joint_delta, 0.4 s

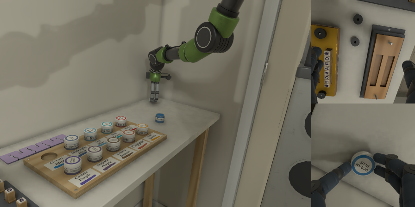R joints 24 17 61 -23 -44 -143, 557 -465 29, -1 1 -100, -64 76 2, 35, tips 0 -27 145, 12 25 147, -12 25 147. L joints 47 42 34 -28 -110 -47, 409 639 119, -7 -8 -99, -100 -5 7, 126, tips 0 75 145, 12 -74 147, -12 -74 147. Torso joints 788. Base. Camera -63 523 378, 49 -81 -31, -84 -54 8

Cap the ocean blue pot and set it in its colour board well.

R458378769517348479484t500511497i500491497m500491497 B500500500
